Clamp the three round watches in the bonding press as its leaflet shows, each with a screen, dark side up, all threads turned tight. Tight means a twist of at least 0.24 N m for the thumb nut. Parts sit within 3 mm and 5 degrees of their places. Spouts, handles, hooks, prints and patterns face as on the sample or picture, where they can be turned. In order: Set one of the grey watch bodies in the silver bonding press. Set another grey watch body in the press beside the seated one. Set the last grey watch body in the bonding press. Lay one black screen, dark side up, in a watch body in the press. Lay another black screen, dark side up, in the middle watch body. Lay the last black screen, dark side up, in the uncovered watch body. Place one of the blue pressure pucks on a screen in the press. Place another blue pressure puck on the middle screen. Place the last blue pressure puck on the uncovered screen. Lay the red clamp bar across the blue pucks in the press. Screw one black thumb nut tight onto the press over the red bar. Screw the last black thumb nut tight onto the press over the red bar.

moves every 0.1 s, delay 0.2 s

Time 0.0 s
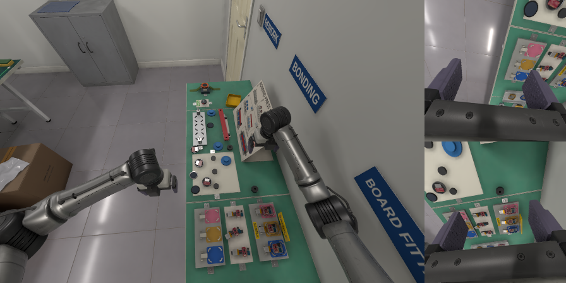C555 R554650343500600500600500508094e587631273 L456650300500600500600500508094e386610257 E495555

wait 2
R499503498
R498507496500499501500
R496512492
R494516489501498501500e497514487
R493520486501498502500e495519483
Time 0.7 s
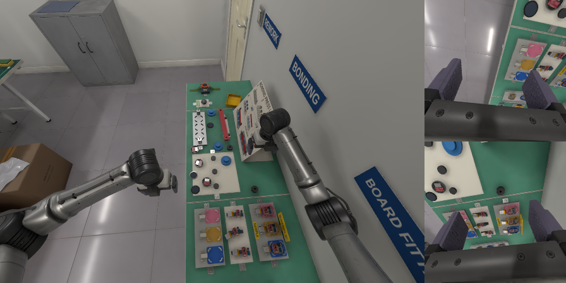C555 R553652341499600500600501509094e587633272 L456650300500600500600500508094e386610257 E495555

R492524482501498503500e495521479
R491527478501498503500e496523475
R490529475501497503500e495524471
R491531471502497503500e495526467
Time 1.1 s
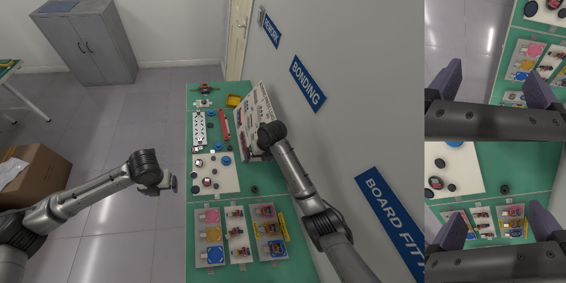C555 R550662334496600502599504512094e585641263 L456650300500600500600500508094e386610257 E495555

R492531468502498503500e495526462
R493532464502499504500e494525457
R493531461502499504500e493524453
R495530458502499503500e493523449
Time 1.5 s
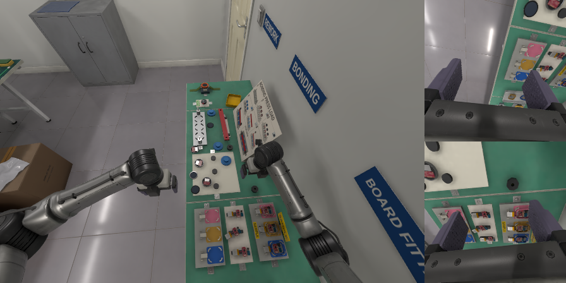C555 R547675321491599504598508516094e583652248 L456650300500600500600500508094e386610257 E495555

R497528456502500503500e494520446
R500525454503501503500e494517443
R503523452503502502500e494513440
R505520451502502501500e494509439
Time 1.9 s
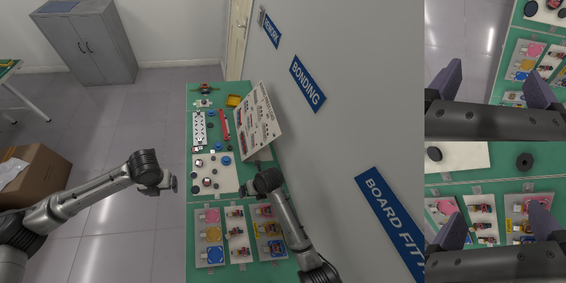C555 R545685305486599507598512516094e581659231 L456650300500600500600500508094e386610257 E495555

R507517451502502501500e493505439
R510513451502503500500e494501439
R513510450502504498500e494496439
R515506452502504497500e494492441
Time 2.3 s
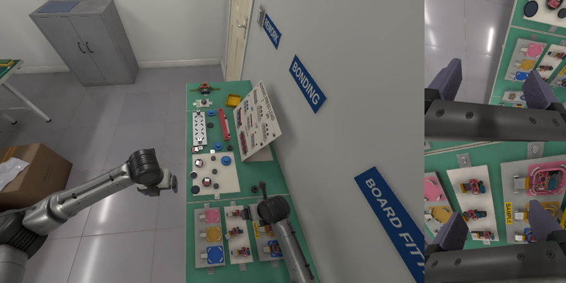C555 R548693285485598511598514514094e579663206 L456650300500600500600500508094e386610257 E495555

R500501498499500500500
R500500499500500500500
hold
hold
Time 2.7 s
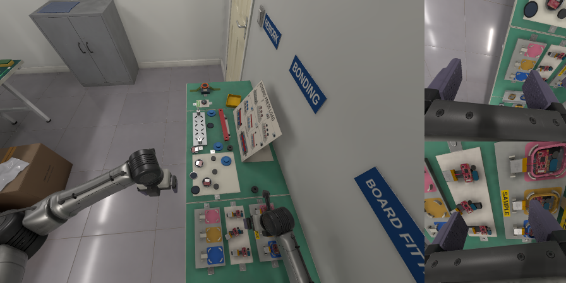C555 R549694279485598513598513512094e578662196 L456650300500600500600500508094e386610257 E495555

hold
R498496506
R495492513
R493490519
R494492518
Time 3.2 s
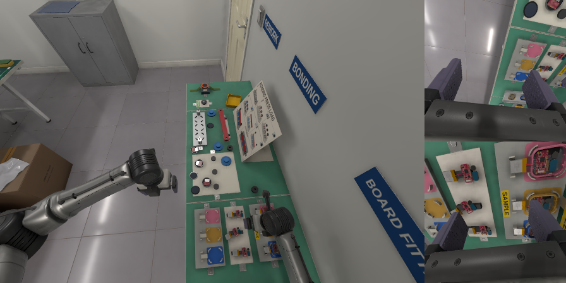C555 R549693280486598512598513512094e577663199 L456651299500600500600500508094e386610257 E495555

R497495510
R499498503
hold
hold
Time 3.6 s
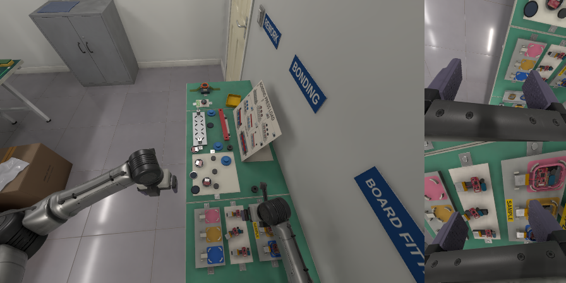C555 R547690286486598512598513512094e575663204 L456650300500600500600500508094e386610257 E495555

hold
B506500501
B517500501
B531500500
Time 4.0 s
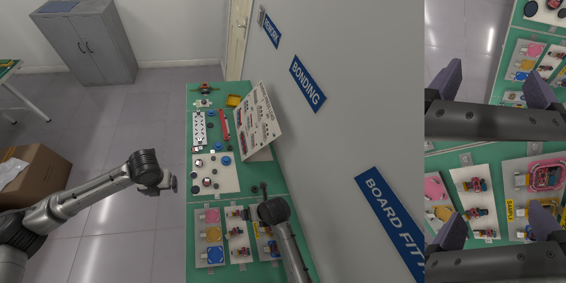C555 R546690286486598512598513512094e575663204 L456650300500600500600500508094e386610257 E495555

L500499503 B543500500
B553500500
B559500500
B564500500
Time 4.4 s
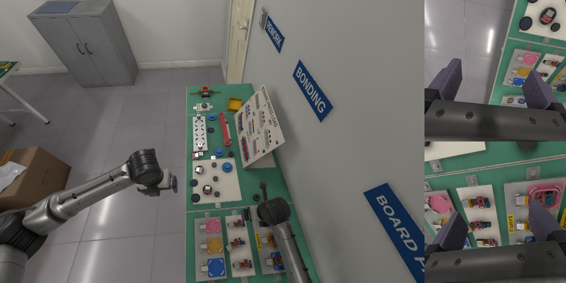C555 R542684290485598512598513513094e572657206 L451645303500600500600500509094e382604257 E495555

B567501501
B567501501
B564500500
B558499500
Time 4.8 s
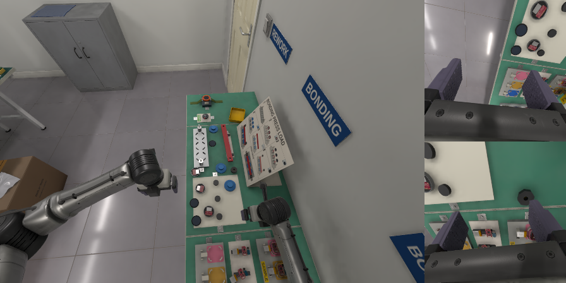C556 R545690292486598513598513511094e573663209 L454650306500600500600500507094e385610264 E495555

B550500500
B540500501
B528500500
B516500500
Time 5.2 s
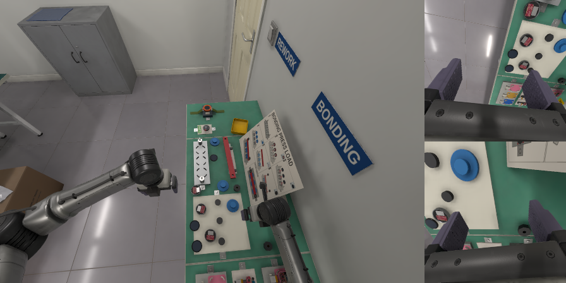C555 R543688292485598513598513512094e572661210 L452648305500600500600500508094e383608262 E495555

hold
hold
hold
hold
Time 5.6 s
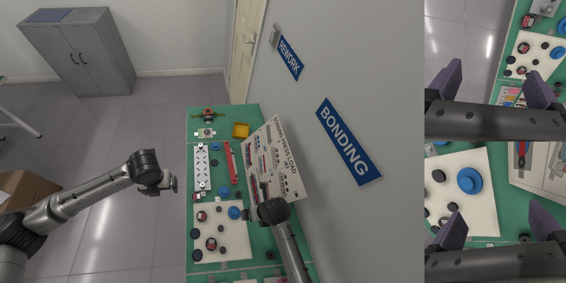C555 R543689288486598512598513512094e572663205 L453650301500600500600500508094e383609258 E495555

hold
hold
hold
R500500499
R501501496
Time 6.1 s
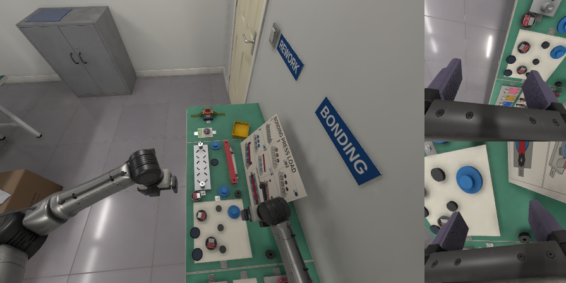C555 R543689288486598512598513512094e572662205 L453650301500600500600500508094e383609258 E495555

R503503489500501500500
R506506481501501499500e498499476
R509507473501502499500e496498466
R511507465501503499500e496495458
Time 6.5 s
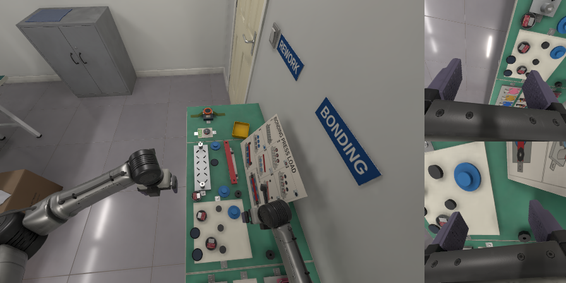C555 R545690284486598513599512511094e572662200 L453650301500600500600500508094e383609258 E495555

R514506460501503498500e497491452
R516505456501503497500e497487448
R519502454502503496500e497484446
R521499454502503495500e497481446
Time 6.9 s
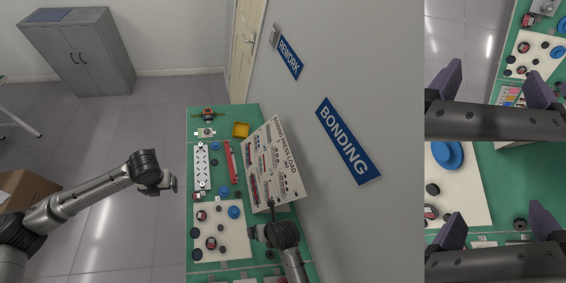C555 R550693268489598515599510507094e571659181 L453650301500600500600500508094e383609258 E495555

R521496455501503494500e496478449
R520493458500503494500e496476455
R519492463500502494500e497476460
R516492470501501494500e498479468
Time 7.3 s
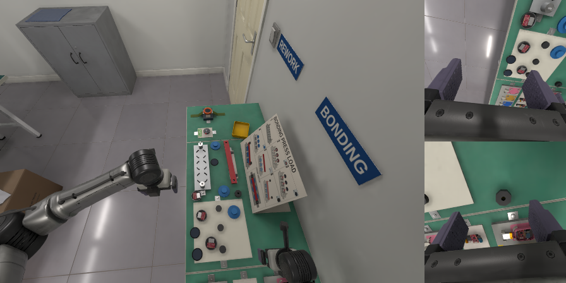C555 R559691249498598517600502503094e569650160 L452649301500600500600500508094e383609258 E495555

R513493477500501495500e498483476
R508495486500501497500e498489485
R504497493e499494493
R501499498e500499498
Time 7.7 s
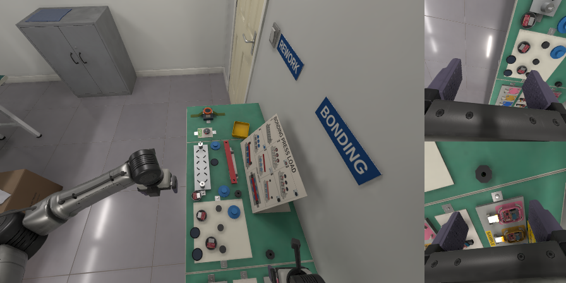C555 R564688239504598518600495502094e569644150 L453650301500600500600500508094e383609258 E495555

hold
hold
hold
hold
L499502499
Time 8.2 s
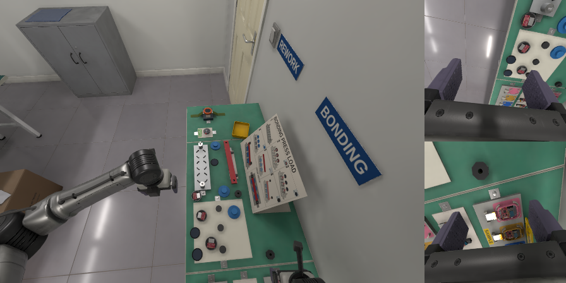C555 R565688238505598518600495501094e569642148 L453649301500600500600500508094e383609258 E495555

L499504497500499499500
L498508494499498498500e497507492
L496511492499497498500e496511488
L495514490499497497500e494513484
L493516487499496497500e493514481
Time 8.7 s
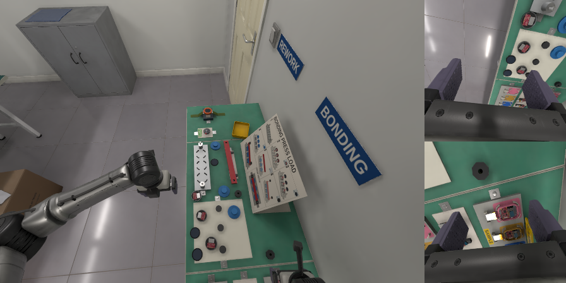C555 R565688238505598518600495501094e569642148 L452651300501600499600499510094e382610257 E495555

L492518485499495497500e492516477
L490520483499495496500e491517473
L489521480499494496500e490517470
L487522478499493497500e490516467
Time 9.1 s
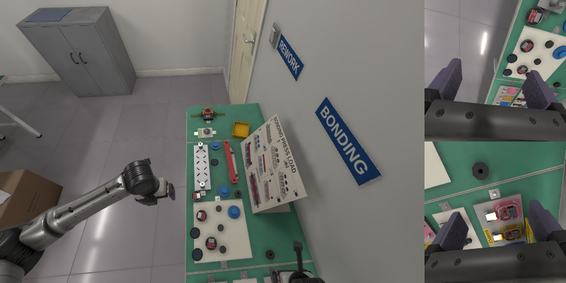C555 R565688238505598518600495501094e569642148 L449658295506600498599495515094e380616249 E495555

L486523476499493497500e489514465
L484523473499493498500e489512462
L481523471499493498500e488510460
L480521470499493499500e488507458
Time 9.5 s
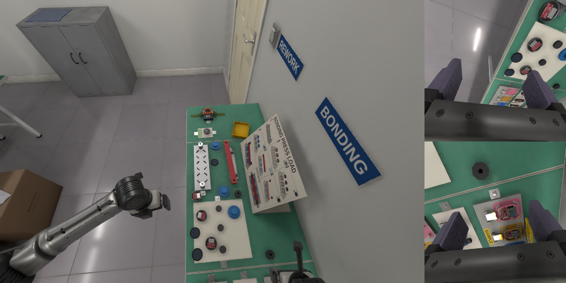C555 R565688238505598518600495501094e569642148 L444667286511599498596490525094e376623236 E495555

L479520469500492500500e489504458
L479518468500493501500e489500458
L478517467500494501500e489497459
L478514467499494502500e489494461
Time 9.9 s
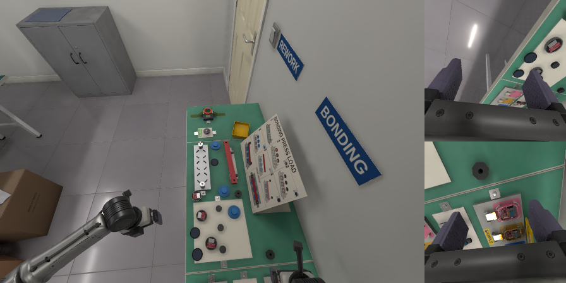C555 R565688238505598518600495501094e569642148 L436676274513599498593489535094e371626218 E495555

L478512467499494502500e490491463
L479509469500495503500e490489465
L479508469500497503500e490486468
L481505471500498503500e491485471
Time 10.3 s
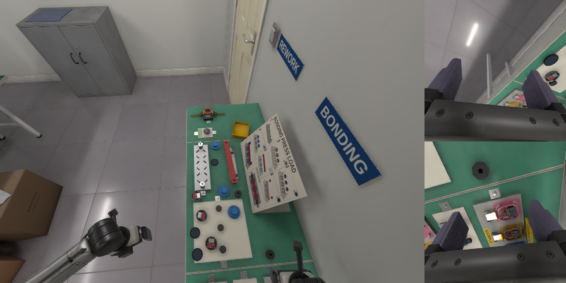C555 R565688238505598518600495501094e569642148 L426682258511599498589491544094e365622198 E495555

L482503474501498503500e492484475
L484502476500498504500e493485478
L486501478500499503500e494484482
L488500480500500503500e494485484
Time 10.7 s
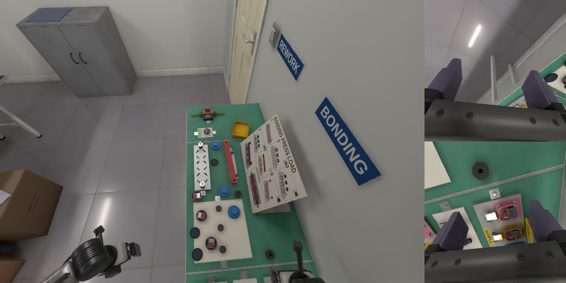C555 R565688238505598518600495501094e569642148 L418684246506600500588495547094e362616187 E495555

L489499483500501503500e494486487
L491499486e495488490
L493498489500500502500e496489492
L495499491e497492493
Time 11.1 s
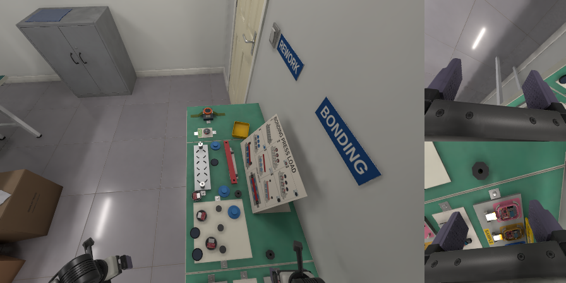C555 R565688238505598518600495501094e569642148 L413684239502600500588498547094e360611183 E495555

L497499493500501501500e497493495
L498500495e498495497
hold
hold
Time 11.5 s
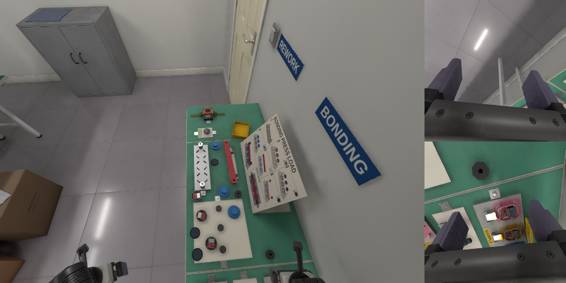C555 R565688238505598518600495501094e569642148 L411684235500600500589500546094e358607180 E495555

L500500500
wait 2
B500500498
B501500491
B503500480
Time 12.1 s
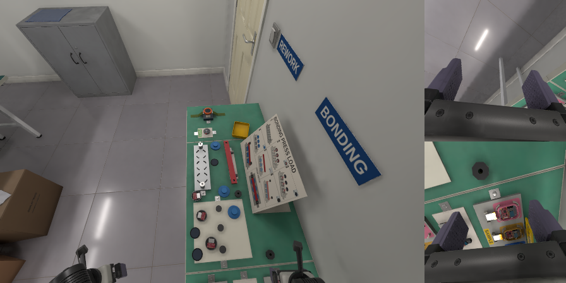C555 R565688238505598518600495501094e569642148 L411684235500600500589500546094e358607180 E495555

B505500469
B507500460
B508501451
B510501442
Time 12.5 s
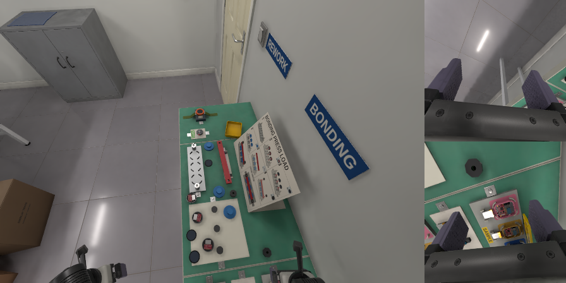C555 R565690236505598518600495498094e566643147 L411685238500600500590500543094e357608186 E495555

B511501434
B512502428
B513503423
B514504420
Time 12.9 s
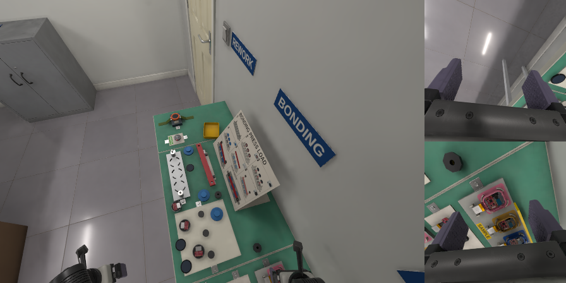C555 R567688234505598518600495500094e571642145 L413684233500600500589500545094e360607175 E495555

B514505418
B514506417
B514506417
B513507419
